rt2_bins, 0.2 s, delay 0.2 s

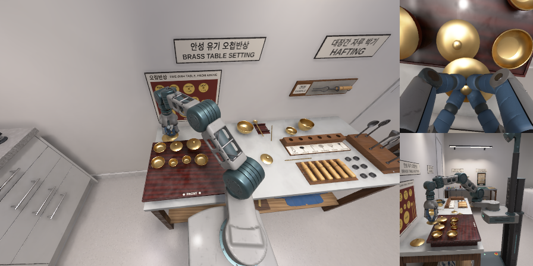R 620 280 172, 0 0 -100, 61 79 0, 10, tips 0 -14 156, 14 0 157, 0 14 156, -15 0 156. Base. Camera 20 155 782, 69 -6 -72, -9 -100 0

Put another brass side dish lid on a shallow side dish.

0 115 151 119 127 128 132 255 128 128 128 128 128 128 128 128 128 128 128 128 128 128 128
